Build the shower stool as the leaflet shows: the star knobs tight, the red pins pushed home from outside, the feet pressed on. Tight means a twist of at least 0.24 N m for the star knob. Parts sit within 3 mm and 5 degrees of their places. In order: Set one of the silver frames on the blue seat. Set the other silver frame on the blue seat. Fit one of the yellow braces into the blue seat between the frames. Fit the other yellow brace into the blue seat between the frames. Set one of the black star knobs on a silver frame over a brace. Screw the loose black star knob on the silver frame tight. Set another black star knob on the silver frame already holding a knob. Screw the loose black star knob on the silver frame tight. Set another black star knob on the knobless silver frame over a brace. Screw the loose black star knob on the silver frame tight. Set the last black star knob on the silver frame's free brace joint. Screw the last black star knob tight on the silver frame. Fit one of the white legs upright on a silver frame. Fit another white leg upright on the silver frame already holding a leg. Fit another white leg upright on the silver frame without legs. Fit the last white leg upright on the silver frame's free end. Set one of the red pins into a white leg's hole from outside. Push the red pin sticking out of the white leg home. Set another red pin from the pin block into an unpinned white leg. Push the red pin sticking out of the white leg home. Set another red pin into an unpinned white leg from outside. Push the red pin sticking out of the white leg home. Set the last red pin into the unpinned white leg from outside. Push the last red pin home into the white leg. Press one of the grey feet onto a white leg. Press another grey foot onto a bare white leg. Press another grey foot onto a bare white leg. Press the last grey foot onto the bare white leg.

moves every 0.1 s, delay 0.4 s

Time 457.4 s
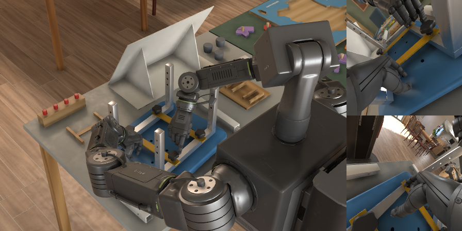C541 R511776536500600500466500406046t512498604i514576606m505537562r492534555l482533550e583706548 L471787534500600501439501421009t511476604i513446605m505464562r492466555l482467550e465715450

R485500523i496498500
R499500526i496494501 Lt501503501
R514500522i496492501 Lt501504501
R525501513i499490502 Li499497501
R528501500i502490502 Lt502505501
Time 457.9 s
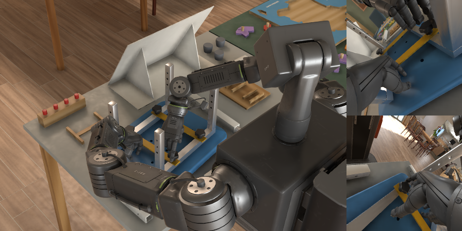C541 R503776532501600500468500405052t512498604i516587604m505537562r492534555l482533550e575706546 L471787534500600500439500421008t511474604i513444605m505464562r492466555l482467550e465715450

R529502486i503493502e525495507 Lt501505501
R516501476i502501500 Lt500505501
R501499474i502504500
R486500479i502505500 Lt501504501
R476500488i501509499 Lt501505501
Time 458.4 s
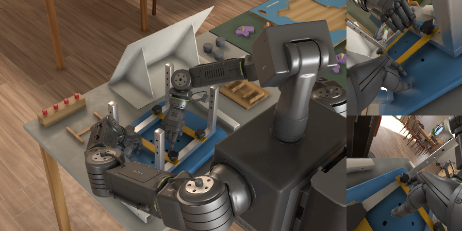C541 R506776540500600500466500406046t512498604i510575605m505537562r492534555l482533550e579706547 L471787534500600500439501421008t513475604i513444605m505464562r492466555l482467550e465715450

R472500502i499510499
R473500514i497508498
R484500523i496500500
R498500526i496494501 Li500497501
R513500521i496491502 Lt502507501
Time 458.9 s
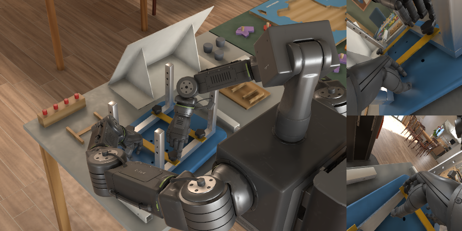C541 R509776532501600500467500406045t512498604i515574607m505537562r492534555l482533550e580706548 L471787534500600501439500421009t512476604i512444605m505464562r492466555l482467550e465715450

R524500513i498488503e520497506
R528500500i502488503e524494508
R529501486i504490503 Lt501507501
R518502476i503498500 Lt500507502
R501500474i502502500 Li499497501
